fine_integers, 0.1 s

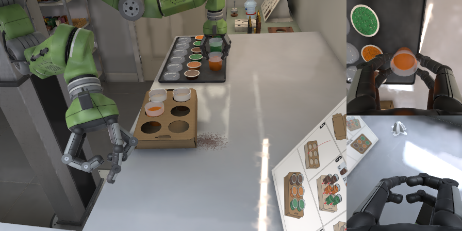R 411 -528 181, 35 -61 -71, -87 -50 0, 0, tips 0 0 147, 18 11 108, -18 11 108, -18 -11 108. L 552 267 65, 0 0 -100, 100 1 0, 45, tips 18 31 147, 18 -31 146, -18 -31 146, -18 31 146. Base. Camera 618 -856 545, -20 80 -56, 98 17 -9
41068,-52783,18084,22488,-12980,9305,0,43,-5,14655,1842,1116,10841,-1842,1116,10817,-1842,-1127,10826,55198,26714,6463,-22106,-22281,-5,4545,1847,3057,14660,1842,-3088,14644,-1842,-3092,14621,-1842,3066,14639,0,0,0

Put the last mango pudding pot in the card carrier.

41057,-52795,18082,22492,-12985,9306,0,49,-9,14658,1842,1143,10863,-1842,1126,10841,-1842,-1136,10820,55197,26707,6492,-22110,-22285,-9,2855,1847,1411,14191,1842,-817,13968,-1842,-818,13948,-1842,790,13961,-1,-1,-2
